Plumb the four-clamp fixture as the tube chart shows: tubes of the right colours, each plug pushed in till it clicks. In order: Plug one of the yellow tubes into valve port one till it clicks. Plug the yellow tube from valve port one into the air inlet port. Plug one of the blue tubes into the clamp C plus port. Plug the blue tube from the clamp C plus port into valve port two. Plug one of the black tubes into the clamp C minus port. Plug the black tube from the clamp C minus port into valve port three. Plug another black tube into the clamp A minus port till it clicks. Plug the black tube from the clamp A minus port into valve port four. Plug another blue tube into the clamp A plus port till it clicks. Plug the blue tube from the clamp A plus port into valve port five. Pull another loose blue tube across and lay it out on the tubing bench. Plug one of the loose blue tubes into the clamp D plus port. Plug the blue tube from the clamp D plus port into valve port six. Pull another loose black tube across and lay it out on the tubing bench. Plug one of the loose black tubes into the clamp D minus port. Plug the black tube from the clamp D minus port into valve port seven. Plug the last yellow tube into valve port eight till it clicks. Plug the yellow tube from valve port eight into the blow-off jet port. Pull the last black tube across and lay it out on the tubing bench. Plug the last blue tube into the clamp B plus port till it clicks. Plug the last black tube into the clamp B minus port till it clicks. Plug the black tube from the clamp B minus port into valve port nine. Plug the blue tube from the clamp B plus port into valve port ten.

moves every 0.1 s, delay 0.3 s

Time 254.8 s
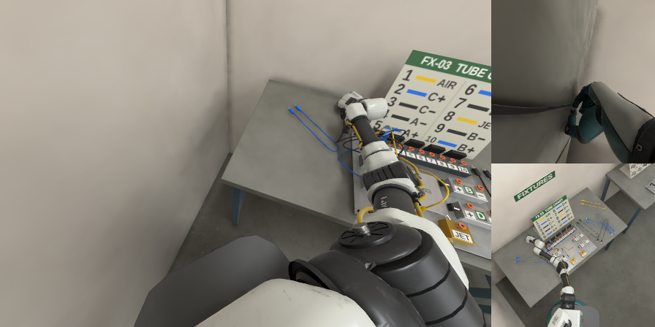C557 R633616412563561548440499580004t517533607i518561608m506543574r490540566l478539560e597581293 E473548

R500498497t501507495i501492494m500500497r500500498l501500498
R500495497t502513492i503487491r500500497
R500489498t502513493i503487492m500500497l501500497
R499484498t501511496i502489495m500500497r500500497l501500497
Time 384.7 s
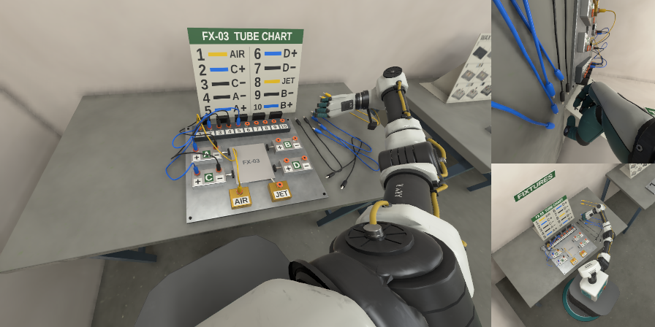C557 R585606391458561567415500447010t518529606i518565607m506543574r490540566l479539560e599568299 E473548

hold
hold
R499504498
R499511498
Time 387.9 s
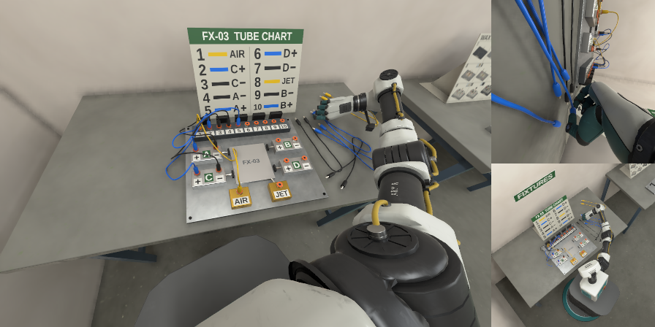C557 R585608392457561567416501446001t517534606i519558608m506544563r490541557l479541552e597570301 E473548

R488439481508485501500t501507497i501492496
R482445474506483500500t501509496i501491495
R476455465503480498500t502511495i502489494
R470470459497481499500t502512494i502488493
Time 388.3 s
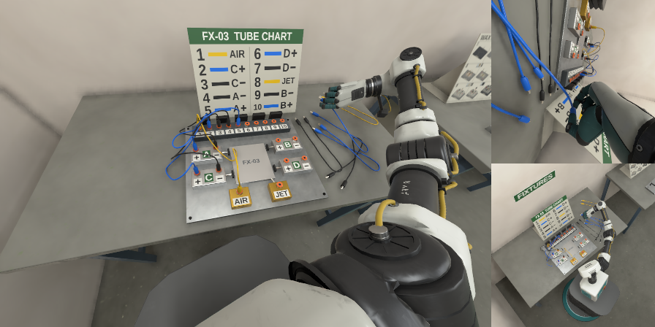C557 R581585387445554564427506432002t517534606i519558608m506545563r490543556l478542551e601561299 E473548

R467484457488485502500t502514493i502486492
R464495457480489504500t502515492i501485491
R462499457474490505500
R463500457472492503500t502515491i502485490
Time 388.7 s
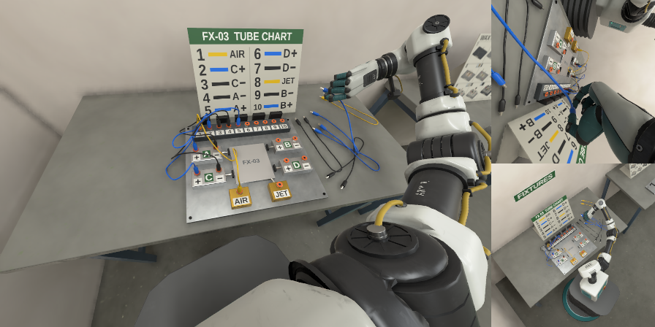C557 R571572374433556549444506417001t517535606i520558608m506545563r490543556l478542551e605556296 E473548

R467500459472493497500
R472499462474495490500
R476499465475497485500
R480500467477499481500t502513492i502487491
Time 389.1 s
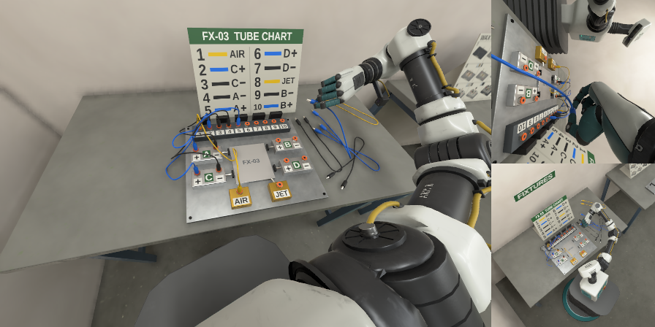C557 R555573354427567515456471415001t517535606i520558608m506545563r490543556l478542551e608555292 E473548

R483502469479501478500t502512493i501488492
R485505472482502476500t501507496i501492495l500500499
R488507475485504475500i502493496
R490509480486507475500
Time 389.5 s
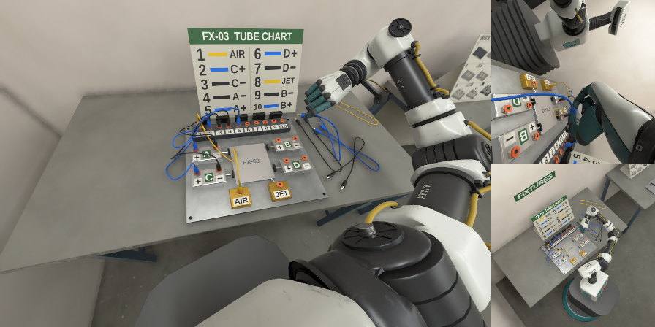C557 R547574340447584489447457427002t518534606i518558608m506545563r490543556l478542551e608556293 E473548

R492510485485511477500
R493511489484514480500
R495511491483516481500
R495511492483518481500
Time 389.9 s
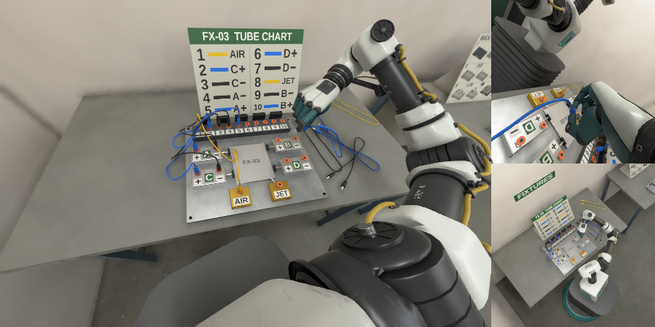C557 R544579331476593473427464441002t518534606i519558608m506545563r490543556l478542550e607559294 E473548

R495511493484518482500
R495512493484518482500
R496513494484518482500
R497515495485517484500
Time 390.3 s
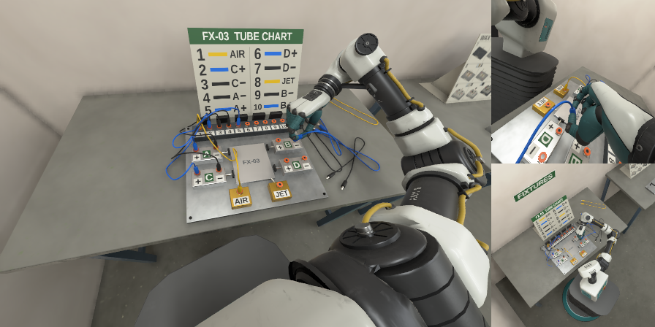C557 R543584328491589454408475469002t517534606i519558608m506545563r490543556l478542550e607561293 E473548

R498517495488515486500
R498519496492512490500
R499521497496508493500l500500501
R500518498499505496500t501507497i500493496
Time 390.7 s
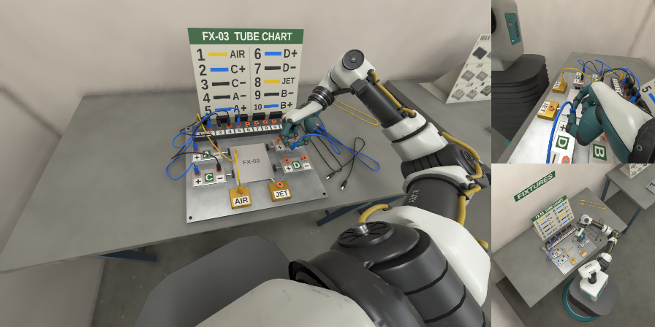C557 R542590325498578437400493495002t517534606i519558608m506545563r490543556l478542550e608562291 E473548

R499510499
R499503499
R499500499500500500500l501500500
R500499498
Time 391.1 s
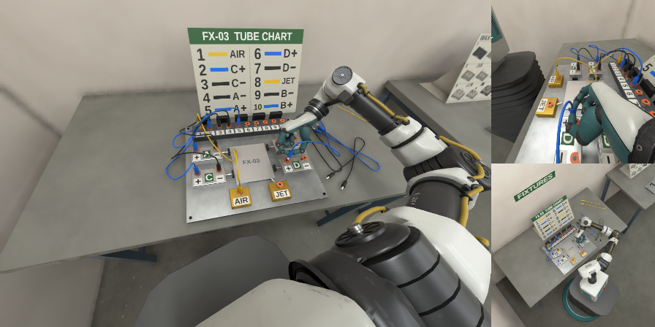C557 R542597325498575434400500504002t517534606i519558608m506545563r490543556l478542551e608563290 E473548

hold
hold
hold
hold
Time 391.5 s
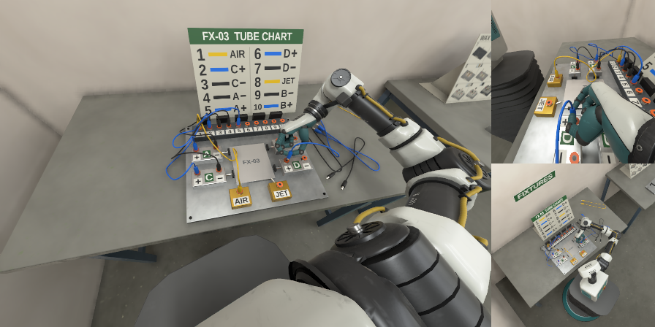C557 R542598325497575434400500504002t517534606i518558608m506545563r490543556l478542551e608563290 E473548

hold
R500499500
hold
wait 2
R499498499
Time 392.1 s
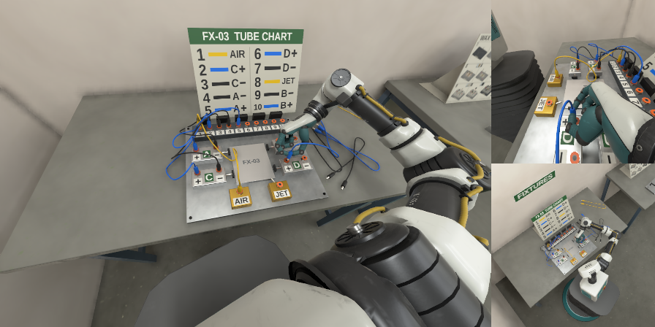C557 R542598325497575434400500504002t517534606i518558608m506545563r490543556l478542551e608563290 E473548

R499499500501500501500
R500501501502501502500
R500503501503501502500
R500504500503500501500t500506497i501494496
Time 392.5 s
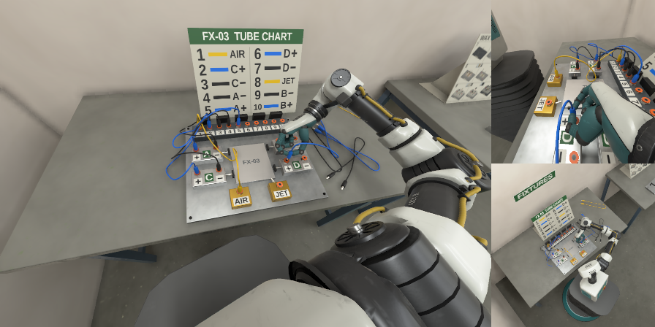C557 R542598325498575434400500504002t517534606i518558608m506545563r490543556l478542551e608564290 E473548

R499503499
R499502499501500501500
R499501499
Ri501493496
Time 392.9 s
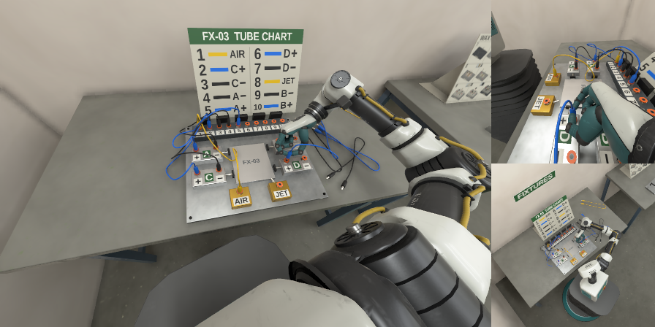C557 R542600326495578437400498504002t517534606i518558608m506545563r490543556l478542551e609563289 E473548

R500501499t501508497i502492496
R501501499t501509496i502491495
R500501499t501511495i502489494
R499501499t501512494
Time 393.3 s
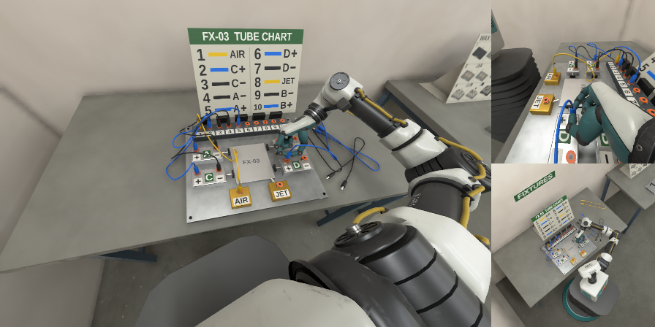C557 R542601326495578437400497505002t517534606i518558608m506545563r490543556l478542551e609563289 E473548

R500498499t501513494i503487493
R500499500
Rt501513493
R499499499
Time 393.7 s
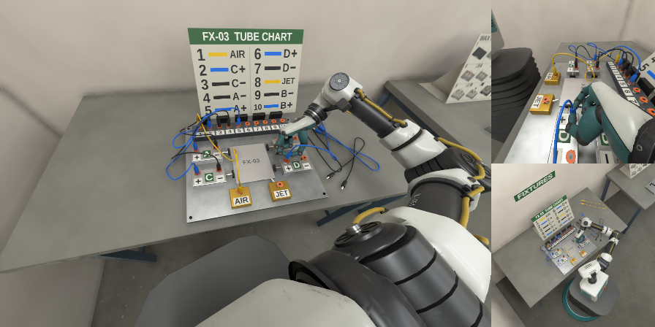C557 R542601326495578437400497504002t518534606i518558607m506545563r490543556l478542551e609563289 E473548

hold
hold
hold
R499500499
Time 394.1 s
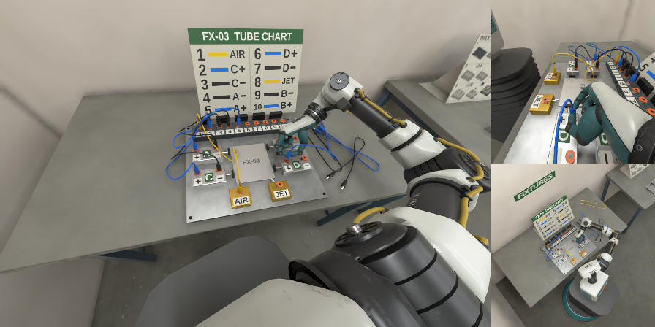C557 R542601326495578437400497504002t518534606i518558608m506545563r490543556l478542551e609563289 E473548

hold
hold
R501501499
hold
R500501500
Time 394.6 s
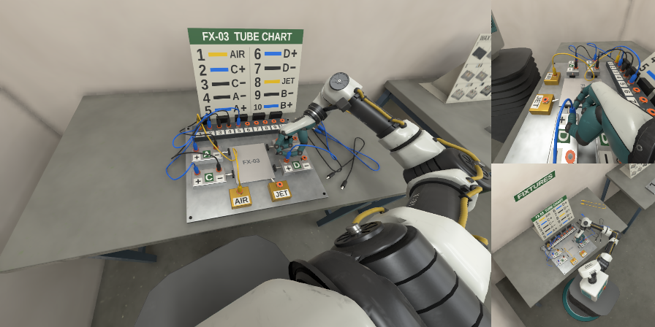C557 R542601326495578437400497504002t518534606i518558608m506545563r490543556l478542551e609563289 E473548

R499502499
hold
R500498499
hold
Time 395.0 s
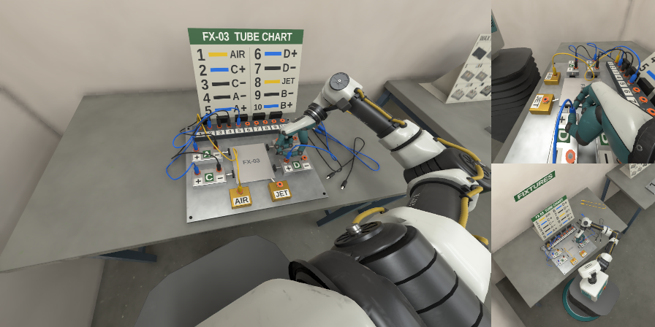C557 R542601326495578438400497504002t518534606i519558608m506545563r490543556l478542551e609564290 E473548

hold
hold
hold
hold
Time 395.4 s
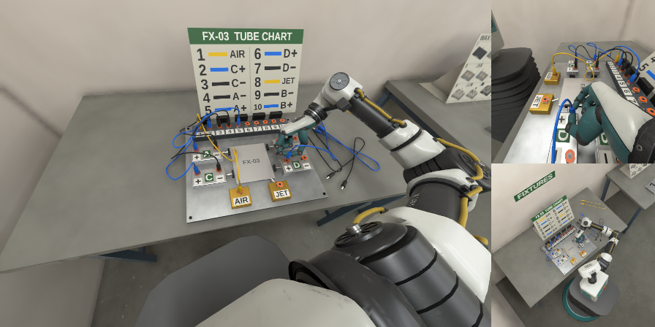C557 R542601326495578437400497505002t518534606i519558608m506545563r490543556l478542551e609563289 E473548

R499498498t500511494i502489493
R499497498t499508496i501491495
R500496498t499506497i501493496
R500495498
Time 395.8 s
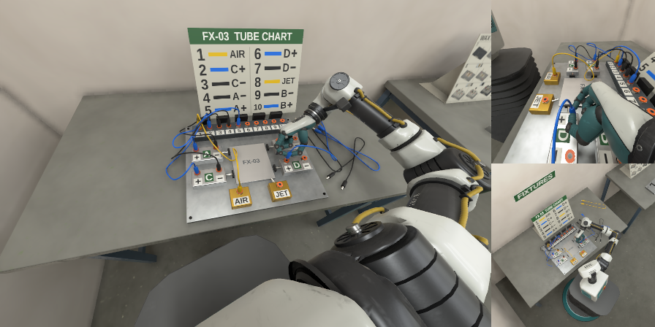C557 R542601326495578437400497505002t517534606i518558608m506545563r490543556l478542551e609563289 E473548

R500496498497500499500i502492495
R499498497494500498500
R499499498495500499500
hold
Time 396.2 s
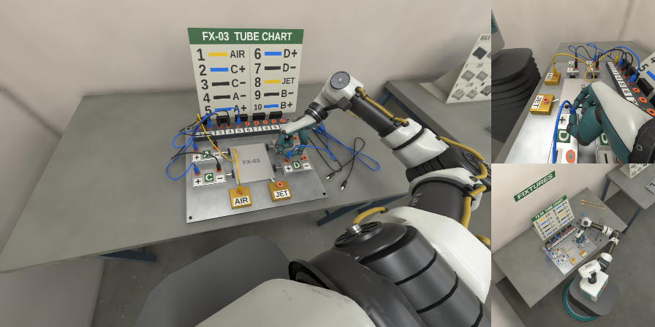C557 R542600326495578437400497505002t516534606i518558608m506545563r490543556l478542551e609562289 E473548

hold
hold
R500499498
R500499497i501493496
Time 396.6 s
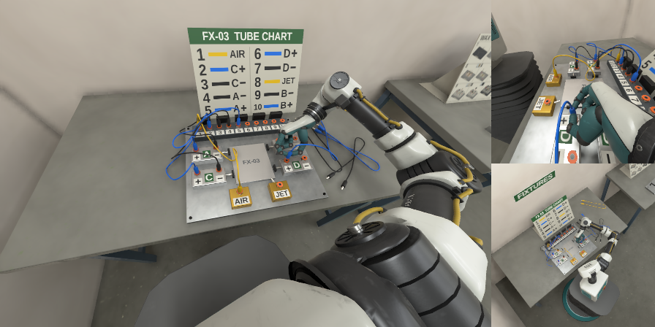C557 R542600325496574433400498505002t516534606i519558608m506545563r490543556l478542551e607566290 E473548

R500500497
R500501498
R500502499
R499501499t502505498
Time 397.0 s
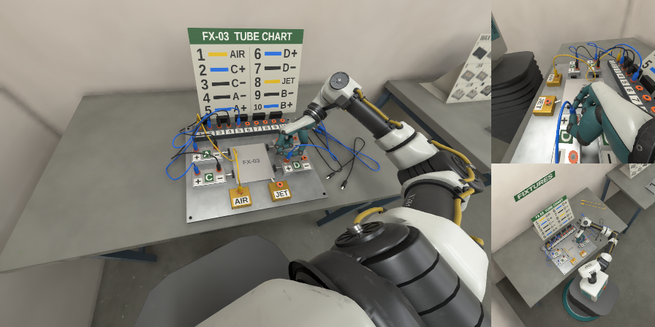C557 R542601325496574433400498505002t516534606i519558608m506545563r490543556l478542551e608566289 E473548

R499500499
R500501499t502507497i501492495
R501501499t501508496i501491494
R500501499t501510496i502490494
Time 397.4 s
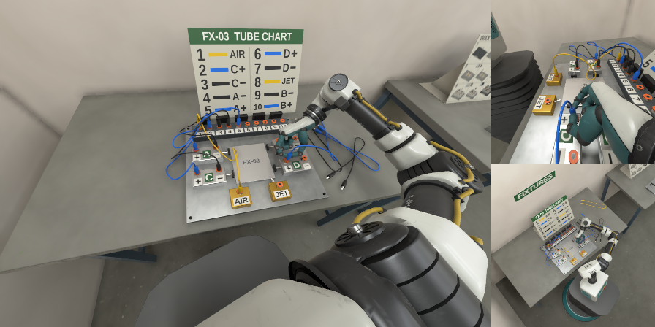C557 R542601325496574433400498505002t517534606i519558608m506545563r490543556l478542551e608566290 E473548

Rt501511495i502489493
R500502498t501512494i502488493
R500503498t501513493i501487492
R499498499
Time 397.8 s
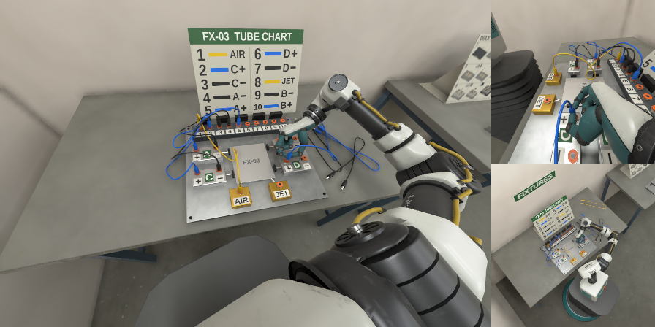C557 R542602325496574433400498505001t517534606i520558608m506545563r490543556l478542551e607567290 E473548

R499497499i502488493
hold
hold
hold
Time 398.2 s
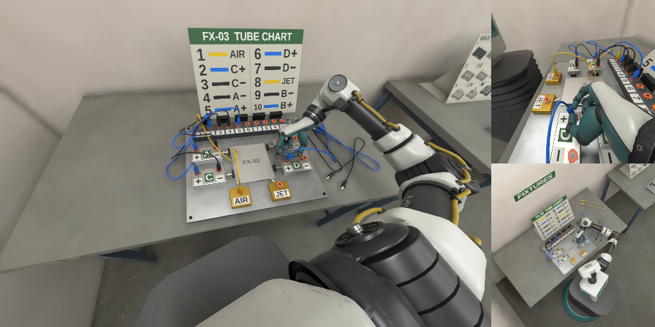C557 R542602325496574433400498505001t517534606i520557607m506545563r490543556l478542551e607567290 E473548

hold
Rt503511494i497491495
R500498498t502507496i495495497
R500495498i496495497
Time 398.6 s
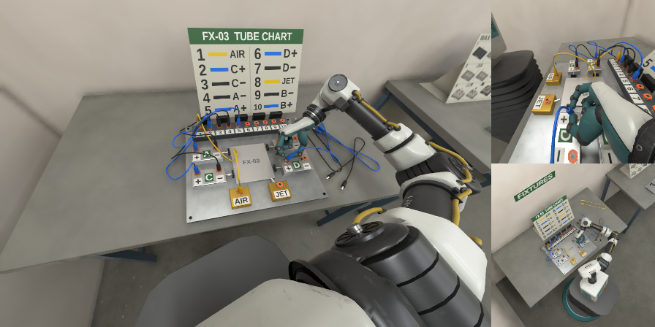C557 R542602325496574433400498505001t516534606i524557607m506545563r490543556l478542551e607567289 E473548

R500493498t502507496
R499491499
R499492499499500500500t502508496i501493497
R499494499495500500500
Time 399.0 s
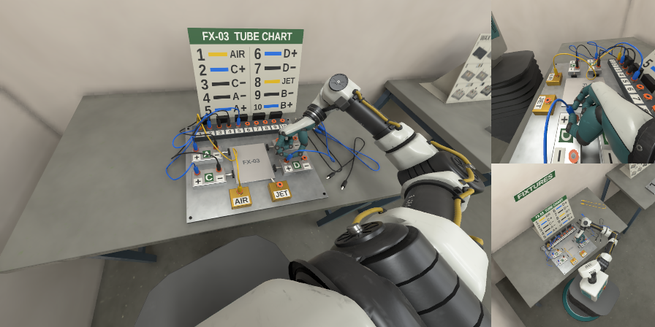C557 R542601325496574433400498505001t517535606i519557607m506545563r490543556l478542551e608566289 E473548

R499497500490500500500
R499499501487500499500
R499499501488500499500
R499499499492500499500
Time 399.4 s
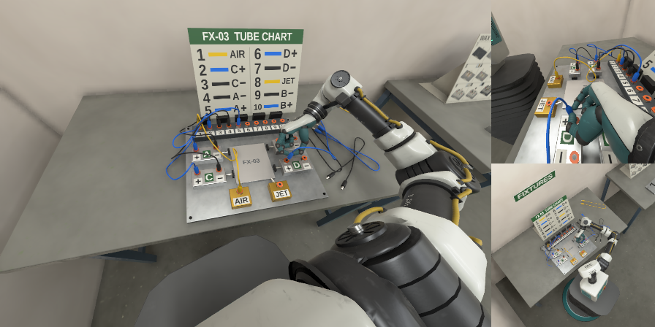C557 R542599325495570428400499505001t517535606i518557608m506545563r490543556l478542551e606570291 E473548

hold
hold
R499498499
hold
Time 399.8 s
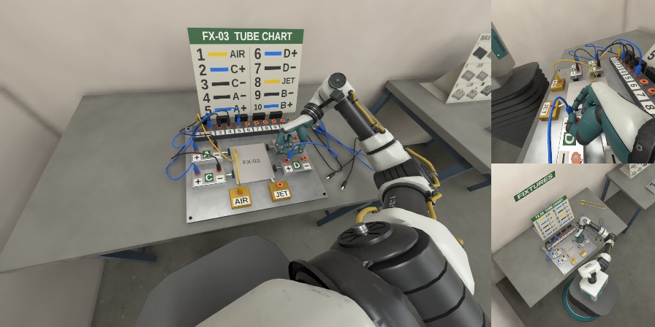C557 R542599325496560420400500505001t518535606i518557608m506545563r490543556l478542551e601577292 E473548

R500491499
R501479498
R503465502504500503500
R506454511511500507500
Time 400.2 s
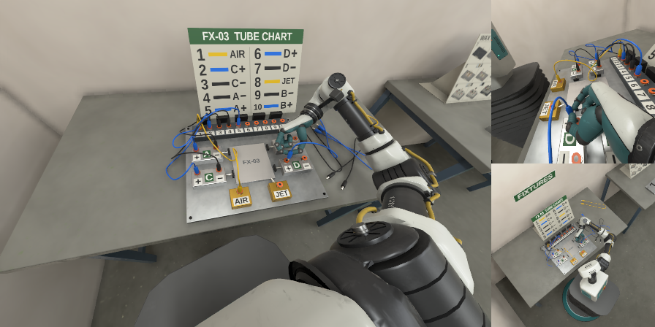C557 R542598325496560420400500505001t518535606i518557608m506545563r490543556l478542551e601576292 E473548

R511451521518500511500t501508496
R515457528523499514500i502492496
R518469532526498515500t501510495i502491495
R521480535527498515500t501511494i502489494
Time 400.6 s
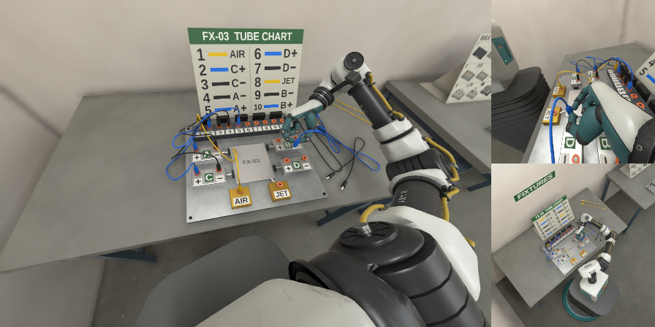C557 R544584329492568427400493504001t517535606i518557608m506545563r490543556l478542551e604569294 E473548

R523488537528498513500t502513493i502488492
R525494537529498511500t502511495i502490494
R526497537529497510500t502511495i502489494
R522498531525497507500t500500503i500500502m500499512r500497510l501497509
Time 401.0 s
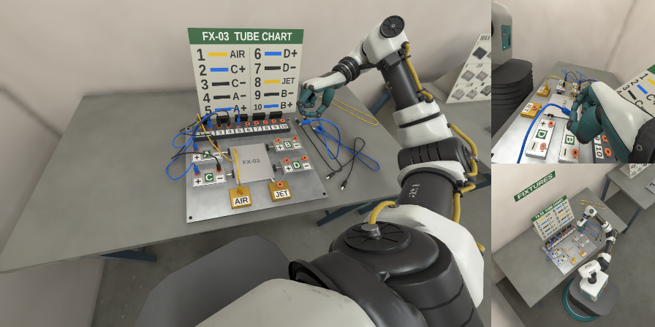C557 R552573346475588460405471494000t518541603i520551605m506545562r490543556l478542551e604560296 E473548

R511498516t500501503
Rt500499501
Rt501506496i501492495m500501501r500500501l500501500
R499498498500500500500i501492496m500500497r500500497l501500497
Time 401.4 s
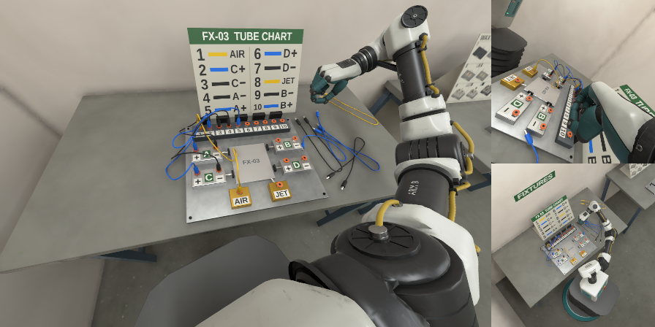C557 R560573360467594488408465481000t518541606i519552608m506543571r490540563l479539557e602560298 E473548

Rt500501499i500497499l501500497
Rm500500497r500500497l501500497
Rm500500497r500500497
Rm500500497r500501498
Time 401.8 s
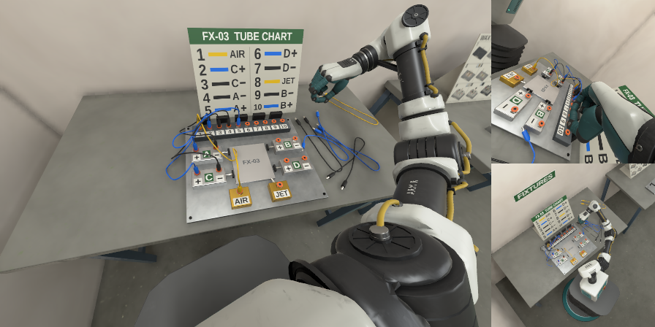C557 R560573360467594488408465481000t517540606i519551608m506544571r490540563l479539557e602560299 E473548

Rm500500498l500501499
R501498499501500500500t500501499i500499499
R503496502505498499500t501497500i500504500m500500502r500500502l500500501
R507495506510497499500t500492502i499511500m500501503r500499503l501499503
R512498513517495498500t500489502i498514500m500501504r500498504l501498503
R519502520523493498500m500500502r500499503l500499503
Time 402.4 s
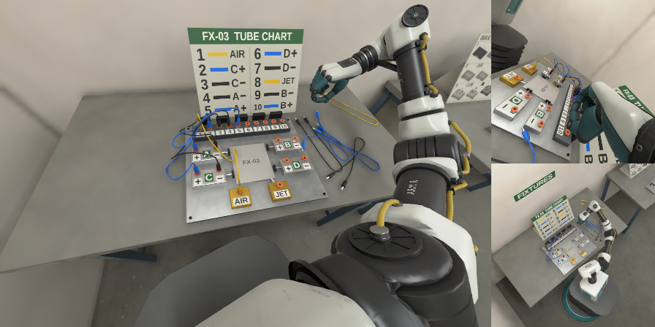C557 R561573360467594489408466480000t517539606i519551608m507544568r490541560l479540554e602560299 E473548

R524504526527493499500t500495500m500500502r500500502
R527505530528494500500t500499499i500501500m500500502
R529506532528494500500m500499502r500501501l500501501
R528508532528495501500
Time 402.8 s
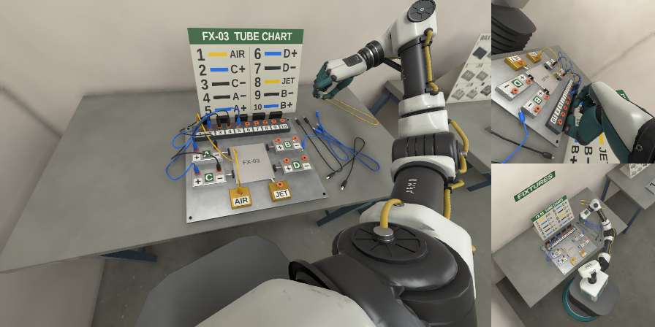C557 R566573366469595507409473467009t517530607i518564608m507544572r490539564l479538558e601560300 E473548

R527512530529496503500
R524518525528497505500
R518527518524497506500
R511531511519498505500
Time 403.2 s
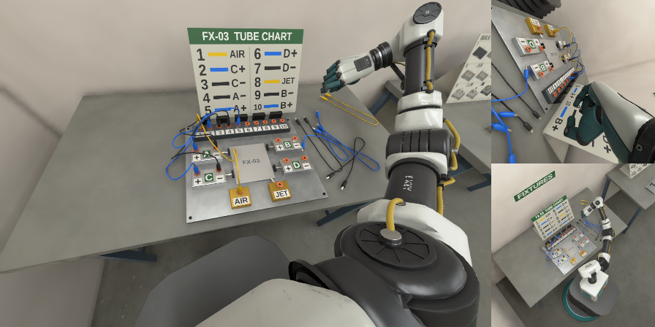C557 R579576383465583544413490451010t517529607i518565608m507543574r490540566l479539559e598560303 E473548

R505528505511500503500
R502521500
R499512498501500500500
R498504497
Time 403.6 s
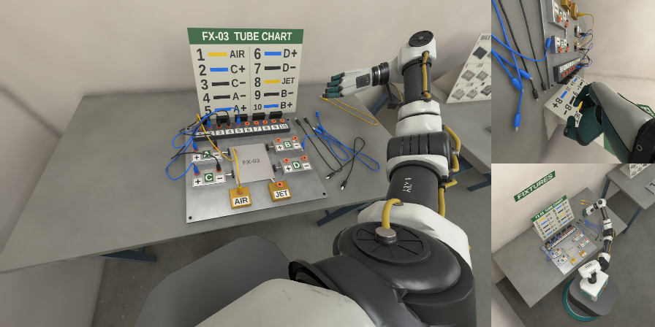C557 R585587391458563565416499446010t517529606i518565608m507543574r490540566l479539559e600562300 E473548

R499500497
hold
hold
hold
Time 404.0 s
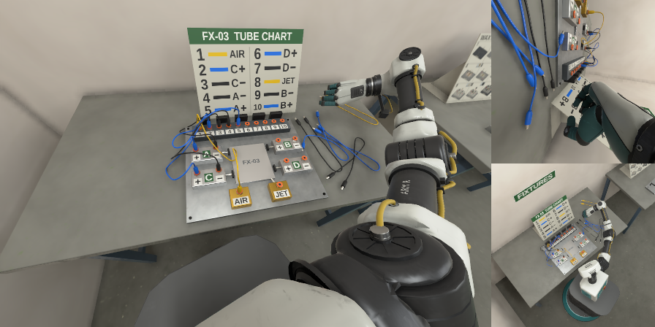C557 R585592392458561567416500446010t517529606i518565608m507543574r490540566l479539559e600564300 E473548

hold
hold
R498498496
hold
R499497497
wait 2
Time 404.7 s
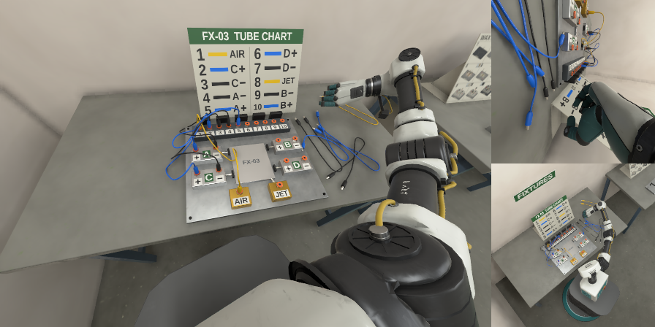C557 R585593391458562566416500446010t517529606i518565608m507543574r490540566l479539559e601564299 E473548

R498488497498502499500
R496477496495504498500
R494467495488509497500
R491466494482513495500
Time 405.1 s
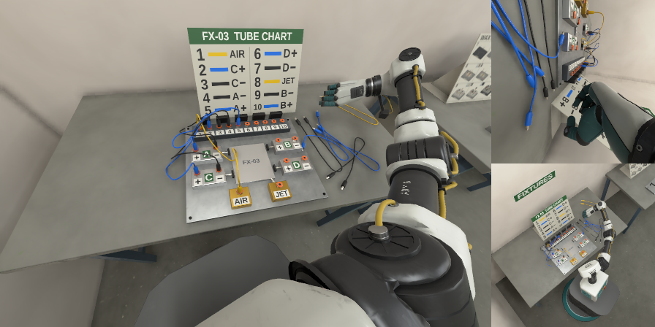C557 R585592391458562566415500447010t517529606i518565608m507543574r490540566l479539559e600564299 E473548

R488471494479517494500
R485480494478520494500
R483489493478522495500
R482494493480523496500
